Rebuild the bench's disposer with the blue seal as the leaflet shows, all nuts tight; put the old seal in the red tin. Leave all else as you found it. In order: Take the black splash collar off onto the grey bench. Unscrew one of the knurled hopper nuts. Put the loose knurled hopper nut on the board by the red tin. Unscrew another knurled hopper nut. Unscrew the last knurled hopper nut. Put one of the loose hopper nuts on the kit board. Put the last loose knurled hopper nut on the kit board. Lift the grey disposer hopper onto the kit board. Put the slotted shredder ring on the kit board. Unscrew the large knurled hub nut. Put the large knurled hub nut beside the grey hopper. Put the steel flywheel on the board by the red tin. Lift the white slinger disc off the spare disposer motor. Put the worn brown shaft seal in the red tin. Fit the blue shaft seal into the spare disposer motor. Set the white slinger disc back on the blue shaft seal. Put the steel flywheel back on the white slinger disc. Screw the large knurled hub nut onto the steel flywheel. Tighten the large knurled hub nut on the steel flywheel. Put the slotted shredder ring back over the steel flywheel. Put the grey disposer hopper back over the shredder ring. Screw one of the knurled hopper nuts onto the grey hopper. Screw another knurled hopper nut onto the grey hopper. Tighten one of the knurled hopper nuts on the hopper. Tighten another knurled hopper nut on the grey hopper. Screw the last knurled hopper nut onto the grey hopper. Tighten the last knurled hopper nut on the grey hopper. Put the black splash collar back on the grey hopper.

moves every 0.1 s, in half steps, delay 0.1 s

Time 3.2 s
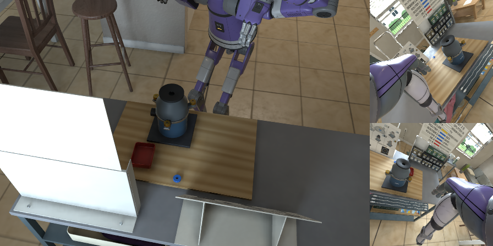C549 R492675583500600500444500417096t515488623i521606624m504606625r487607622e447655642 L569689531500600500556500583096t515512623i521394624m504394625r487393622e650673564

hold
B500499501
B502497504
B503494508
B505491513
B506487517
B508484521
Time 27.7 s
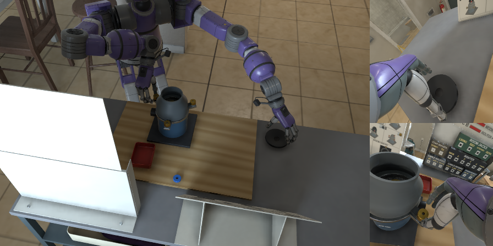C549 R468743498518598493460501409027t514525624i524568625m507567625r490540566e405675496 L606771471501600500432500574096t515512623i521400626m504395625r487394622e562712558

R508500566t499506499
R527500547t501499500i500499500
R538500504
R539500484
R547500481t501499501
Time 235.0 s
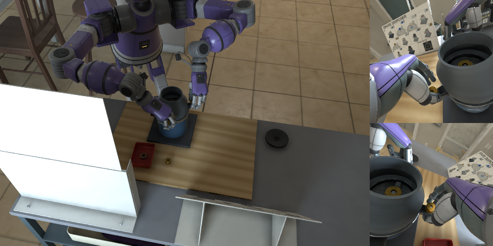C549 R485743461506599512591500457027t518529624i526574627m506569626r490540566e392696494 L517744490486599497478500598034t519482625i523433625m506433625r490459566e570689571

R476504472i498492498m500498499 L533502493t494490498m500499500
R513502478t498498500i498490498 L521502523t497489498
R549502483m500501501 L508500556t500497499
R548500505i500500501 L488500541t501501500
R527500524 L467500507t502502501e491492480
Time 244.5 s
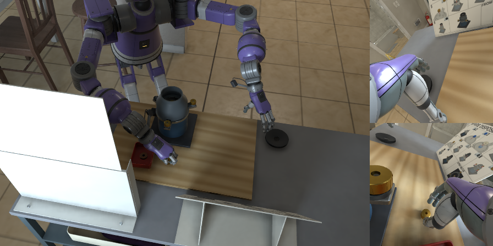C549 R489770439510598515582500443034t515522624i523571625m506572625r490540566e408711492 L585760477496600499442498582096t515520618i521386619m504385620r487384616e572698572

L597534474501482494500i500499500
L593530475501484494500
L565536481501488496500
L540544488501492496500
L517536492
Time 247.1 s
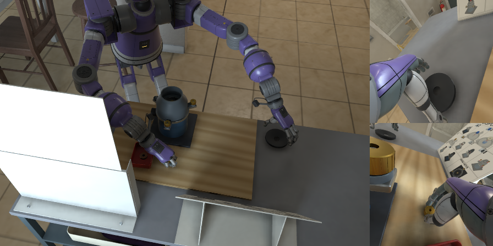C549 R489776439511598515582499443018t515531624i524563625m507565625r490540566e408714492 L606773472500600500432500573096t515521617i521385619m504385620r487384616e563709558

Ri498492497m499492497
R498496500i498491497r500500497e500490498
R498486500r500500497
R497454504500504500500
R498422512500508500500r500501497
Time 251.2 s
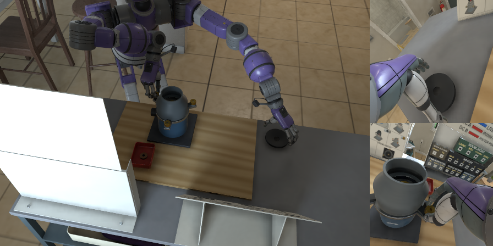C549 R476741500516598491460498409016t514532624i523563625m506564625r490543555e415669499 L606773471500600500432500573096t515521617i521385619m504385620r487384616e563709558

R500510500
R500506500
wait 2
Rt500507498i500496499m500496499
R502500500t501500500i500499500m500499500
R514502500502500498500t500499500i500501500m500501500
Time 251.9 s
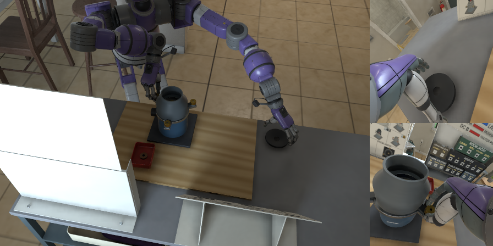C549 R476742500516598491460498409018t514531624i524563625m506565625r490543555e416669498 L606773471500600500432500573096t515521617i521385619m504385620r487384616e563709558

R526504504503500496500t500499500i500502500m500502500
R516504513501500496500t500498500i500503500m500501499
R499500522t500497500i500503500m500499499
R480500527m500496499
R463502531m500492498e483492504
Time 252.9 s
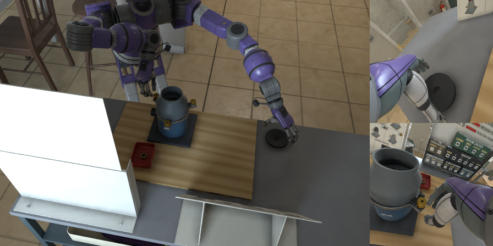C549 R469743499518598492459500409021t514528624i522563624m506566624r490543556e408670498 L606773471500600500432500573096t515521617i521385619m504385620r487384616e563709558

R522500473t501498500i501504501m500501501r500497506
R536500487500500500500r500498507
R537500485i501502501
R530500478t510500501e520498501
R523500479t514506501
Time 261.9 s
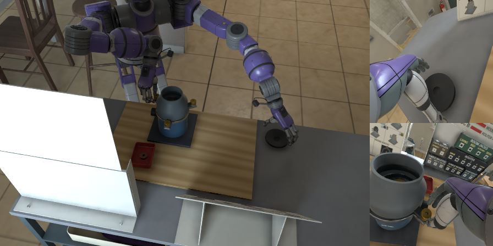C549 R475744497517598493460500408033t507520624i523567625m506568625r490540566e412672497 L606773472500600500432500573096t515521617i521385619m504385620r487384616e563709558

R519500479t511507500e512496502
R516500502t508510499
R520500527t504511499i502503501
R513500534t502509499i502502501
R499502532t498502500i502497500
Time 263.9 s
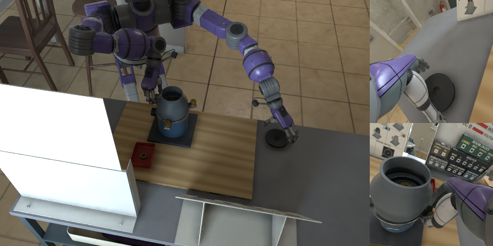C549 R478744499517598492459500409027t519528624i522572626m506568625r490540566e416672497 L606773471500600500432500573096t515521617i521385619m504385620r487384616e562709558

R499500532t498501500i502497500e508492503
R479500529t496497500i502495500e491490503
R463500529e481492503
R463500529m500494499
R470502524t499499500i497493498
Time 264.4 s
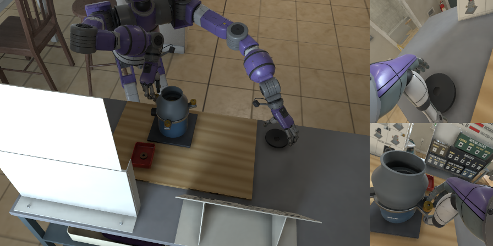C549 R472744505518598492460500409030t516526624i526574627m506568625r490540566e414670498 L606773471500600500432500573096t515521617i521385619m504385620r487384616e563709558

R480500487i497491498m500499500
R485500451i498494499m500501500
R501502454i500499500
R522500477i501502500
R536498487
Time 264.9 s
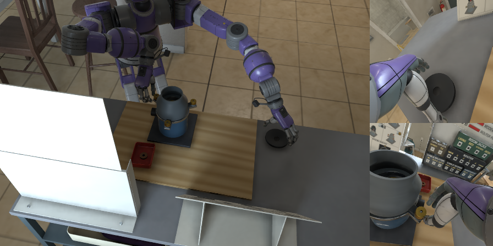C549 R471744498517598493460500409026t512526624i524566625m506568625r490540566e409672497 L606773471500600500432500573096t515521617i521385619m504385620r487384616e563709558

R537498485
R531500480t510499501
R527500480t517500502
R528500500t522502502e524496502
R529502525t527506502e540488506
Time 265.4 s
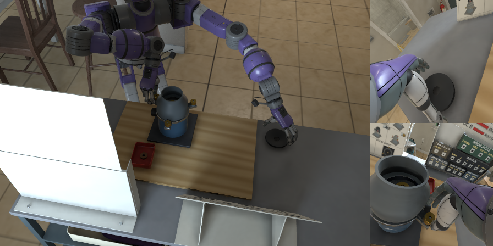C549 R477744497517598493460500408034t509520625i523569625m506568625r490540566e413672497 L605772472500600500432500573096t515521617i521385619m504385620r487384616e563709558

R518502531t529509501e534492505
R500500530t506505500
R479500529t494500500i501495500
R463500529t490499500
R463500529m500495499
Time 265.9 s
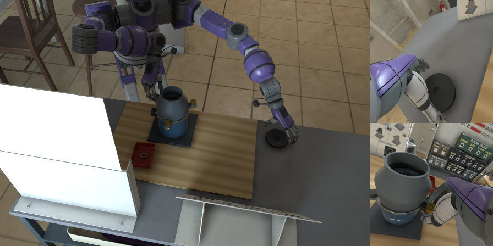C549 R474744503518598492460500409029t518527624i525573626m506569625r490540566e415671497 L606773471500600500432500573096t515521617i521385619m504385620r487384616e563709558

R474500522t497499500m500498500
R480500487i499493498
R483500453i499495499m500501500
R486500457i499500500
Ri500502501
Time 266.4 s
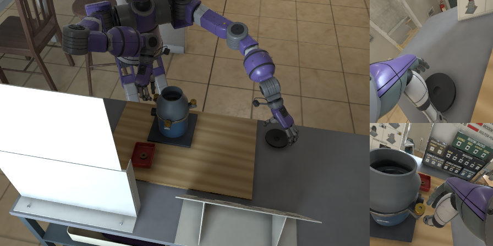C549 R469744499518598493460500409026t515526624i523566625m507568625r490540566e407672497 L606773471500600500432500573096t515521617i521385619m504385620r487384616e563709558

hold
R502500502
hold
hold
R517500496
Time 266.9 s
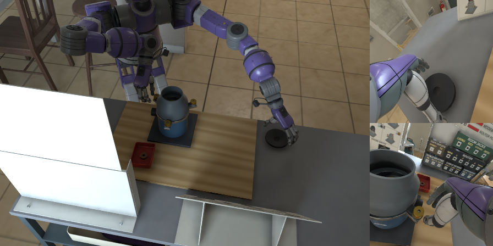C549 R469744499518598492460500409027t515526624i524568626m507568625r490540566e407672497 L606773471500600500432500573096t515521617i521385619m504385620r487384616e563709558

R533500493
R538500488e534496501
R535500483
R530500478t509501501
R525500480t516502501
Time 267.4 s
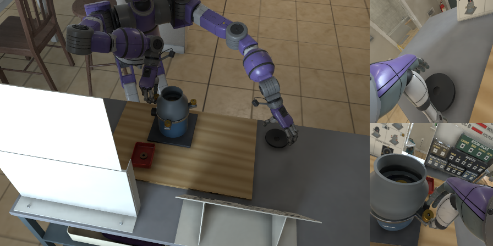C549 R475744497517598493460500408030t499522623i524568626m507568625r490540566e413672497 L605772472500600500432500573096t515521617i521385619m504385620r487384616e562709558

R526500500t522505502
R527500524t527508502
R516502531t523511499
R500502530t503504499i501495499
R480500527t493499500i501494499
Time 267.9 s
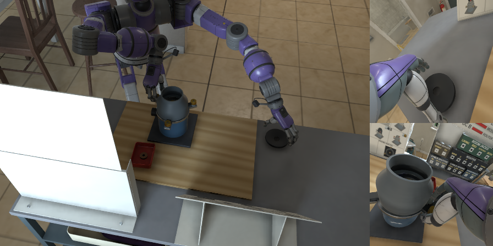C549 R478744501518598492459500409027t525529624i523569626m507571626r490540566e417672497 L606773471500600500432500573096t515521617i521385619m504385620r487384616e563709558

R464500527t491497501i501497499m499496499e481492503
R463500529t494498500i500498499m499494498e485492504
R472500524i499493498m500497499e490494502
R480500487i498491498m500499500
R485500451i499493499m500501501
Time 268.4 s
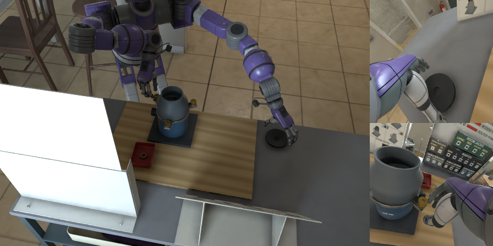C549 R471744505518598492460500409026t515526624i524567625m506567625r490540566e412671497 L606773472500600500432500573096t515521617i521385619m504385620r487384616e562709558

R503502452i500500501
R522500477i500502501
R534500487
R537500485
R530500478t509501501i500501500
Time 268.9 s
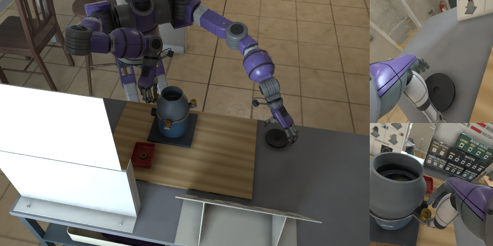C549 R475744497517598493460500408030t501523623i524567625m506568626r490540566e412672497 L606772472500600500432500573096t515521617i521385619m504385620r487384616e562709558

R526500478t515503502
R526500500t522506502
R527500524t527510502e538492506
R515500533t522513499
R499500532t502504499i501495499
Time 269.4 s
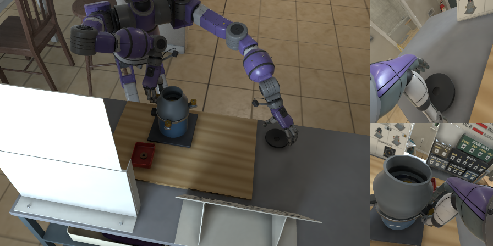C549 R478744500517598492459500409026t525529624i523571626m506569626r490540566e417672497 L606773471500600500432500573096t515521617i521385619m504385620r487384616e563709558

R480500527t493499500i501494499
R464502527t491497501i501497500m500496499
R463502529t494498500m500494498
R474496526i499493499m500498499
R485478506i498491498
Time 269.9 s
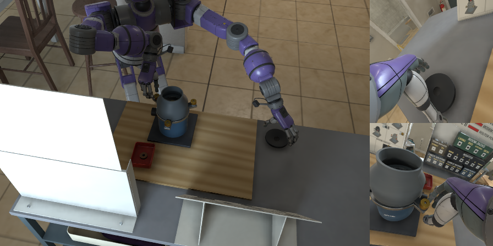C549 R471744506518598492460500409028t515526624i525572626m506567625r490540566e414671497 L606773471500600500432500573096t515521617i521385619m504385620r487384616e563709558

R490462484m500501500
R494472483i500499499
R497490493i500502500
Ri500503501
R500500500i500502501
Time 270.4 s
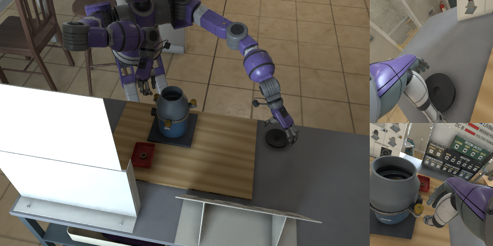C549 R470738504518598492460500409026t515526624i523568625m506568625r490540566e409669498 L606773471500600500432500573096t515521617i521385619m504385620r487384616e563709558

hold
L502508498
L502516498500502500500
L502522498
L502522498
L500518500
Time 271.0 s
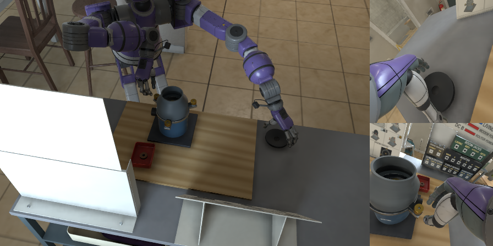C549 R470738504518598492460500409026t515526624i524568625m506568625r490540566e409669498 L606776471500600500433500574096t515521617i521385619m504385620r487384616e561712556

L500512500
L500506500
hold
hold
R494488497500494502500 Lt500498502i500503502m500502502r500502502
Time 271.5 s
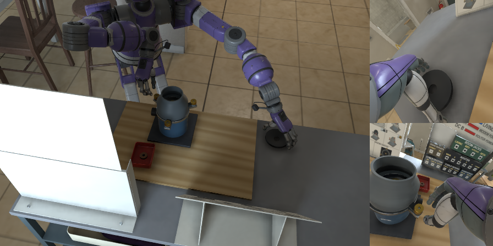C549 R470738504518598492460500409026t515526624i524568625m506568625r490540566e409669498 L606779471500600500433500574096t515521617i521385619m504385620r487384616e560713556

R489476494499484504500e464484509 Lt500493505i500508505m500508505r500508505
R481472491499474504500e446488512 Lt500489506i500512506m500512505r500512505
R476476486499466506500e429498512 Lt500490504i500514504m500513503r500513503
R472478486499464508500e425506513 Lt500488503i500513502m500512501r500511501
R472478486499462508500e422508519 Lt500490501i500507500m500506500
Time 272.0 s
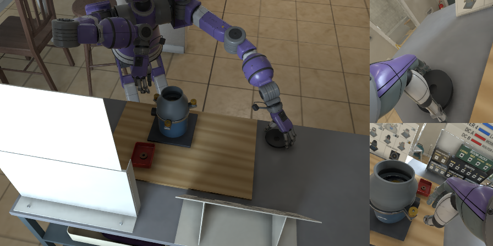C549 R466733501515599495480498402026t515526624i524568625m506568625r490540566e394667501 L606779471500600500433500574096t515511623i521400625m504398625r487397621e560713556

R474478486501462508500 Lt500494501i500504501m500502500r500506500
R474478486501462508500e425528517 Lt501475504i499515503m500507501
R474478486499462506500e427538517 Lt501456502i499526503m500514501
R472478486499464506500e430536522 Lt502451500i499530501m500516500
R472478488499464508500 Lt502448499i499535499m501520499r500502500
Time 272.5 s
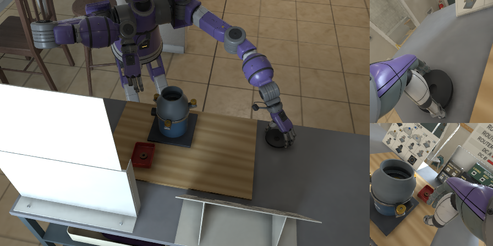C549 R457726497508600499519498402026t515526624i524568625m506568625r490540566e374674507 L606778471500600500433500574092t515507624i521401625m503399625r487404621e560713556

R474478486499462508500 Lm501521499r501509501
R474478486499462508500 Lm501520499
R475480488499466508500e459532520 Lt502447499i499533499
R479482489499472506500
R485488492501478504500
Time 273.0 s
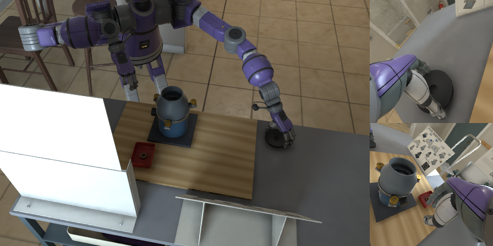C549 R450720494501600500549499413026t515526624i524568625m506568625r490540566e362682513 L606778471500600500433500574092t515509624i521403625m503402625r488408622e560713556

hold
R498498500500496500500
R500500500 L500496498
L498486500
L486462500500502500500
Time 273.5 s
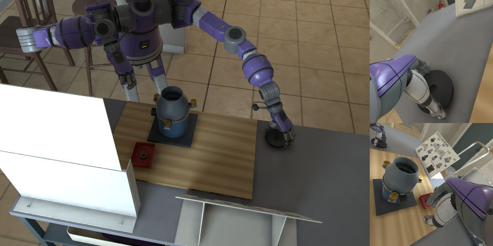C549 R449719494501600500554500416026t515526624i524568626m506568625r490540566e360683514 L606778471500600500433500574092t515509624i521403625m503402625r488408622e561712556

L471442504500504500500
L444436508500508500500e535442540
L424442511500510500500
L415446512502510500500
L413446511502512500500
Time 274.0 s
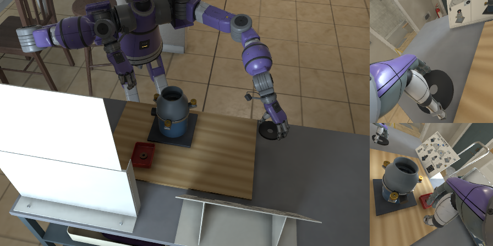C549 R449720494501600500554500416026t515526624i524568625m506568625r490540566e360683514 L590762473500600500438500578092t515509624i521404625m503402625r488408622e569699566

L414446509500512502500
L412444509500512502500
L411444511502512502500e501464508
L413444511502512502500e499464508
L412444509502512500500t501445499i499531499m502517499r500505500e496468501
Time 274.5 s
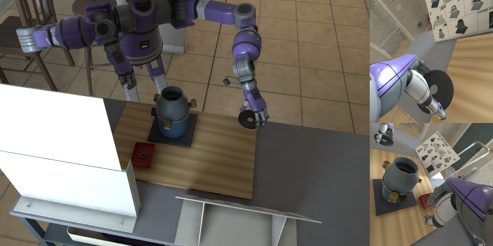C549 R449720494501600500554500416026t515526624i524568625m506568625r490540566e360683514 L567747476500600500447500585092t515509624i521404625m503402625r488408622e570690571

L412444509502512500500e490466497
L412446509500512502500
L412446509500512502500
L412444509502512500500
L411444511502512500500
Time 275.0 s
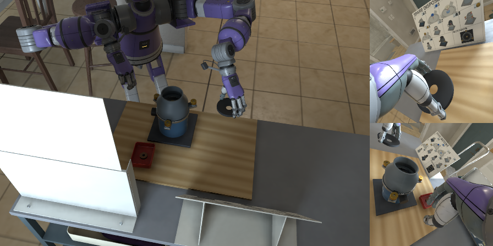C549 R449720494501600500554500416026t515526624i524568625m506568625r490540566e360683514 L543732479500600500456500590092t515509624i522403625m504402625r487408622e567682569

L411446511500512500500e478462485
L414448509500512502500
L411452511502512502500
L407458510502512500500
L405468510500514500500
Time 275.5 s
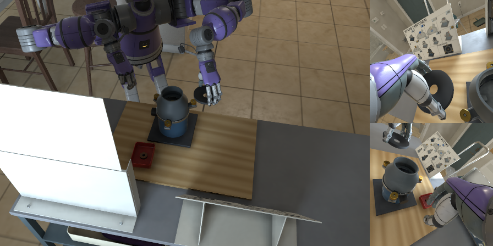C549 R449720494501600500554500416026t515526624i524568625m506568625r490540566e360683514 L519719482500600500466500594092t515509624i522403625m504402625r487408622e560673563

L401474512500514500500e462470472
L401478513500512502500e458470471
L407484512500512500500e456476469
L430504508500510500500
L459520504500506502500
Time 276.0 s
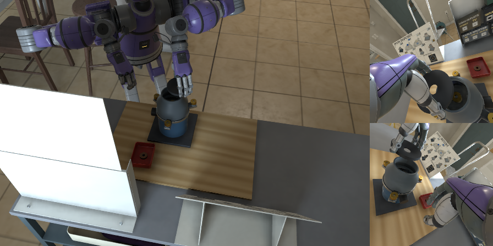C549 R449719494501600500554500416026t515526624i524568626m506568625r490540566e360683514 L495715485500600500477500597092t515509624i522403625m504402625r487408622e550667555

L484530502
L496526501
L500516500
L500506500
hold
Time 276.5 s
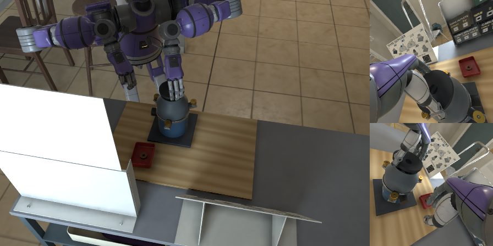C549 R449720494501600500554500416026t515526624i524568625m506568625r490540566e360683514 L493720485499600500478500598092t515509624i522403625m504402625r487408622e550670554

hold
L502504498502500498500
L502506498
L500508498502500498500
L500508500t502446499i497532499
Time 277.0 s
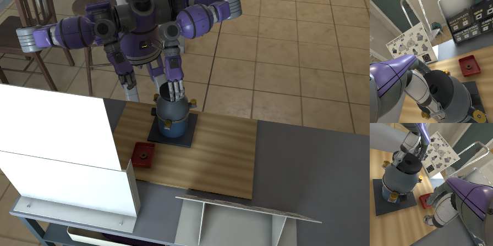C549 R449720494501600500554500416026t515526624i524568625m506568625r490540566e360683514 L493721485500600501478499598092t515509624i522403625m504402625r487408622e549670553

L500508500
L502508500
L500506500
L500502500
hold
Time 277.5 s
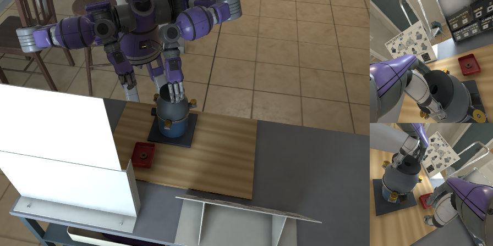C549 R449720494501600500554500416026t515526624i524568626m506568625r490540566e360683514 L493723485500600501478499598092t516509624i521403625m504402625r487408622e550671553

hold
L500504500
L500510500
L500512500
L500516500
L500520500t500447499
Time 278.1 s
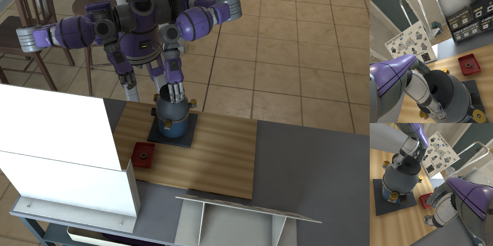C549 R449719494501600500554500416026t515526624i524568625m506568625r490540566e360683514 L493724485500600501478499598092t516509624i520403625m504402625r487408622e550671553

L500522500
L500526500
L502528500t502445499i500531499m501517499r501507500
hold
hold
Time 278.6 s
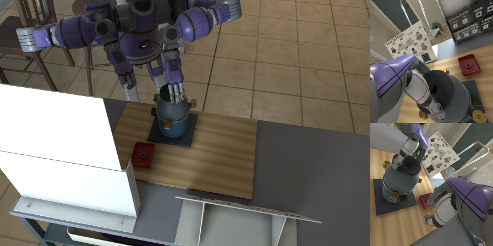C549 R449719494501600500554500416026t515526624i524568625m506568625r490540566e360683514 L493724485500600500478500598092t516510624i521404625m504402625r487409621e550672553

L500518500e500500500
L500512500e500496502
L500506500
L500502502
L500498500
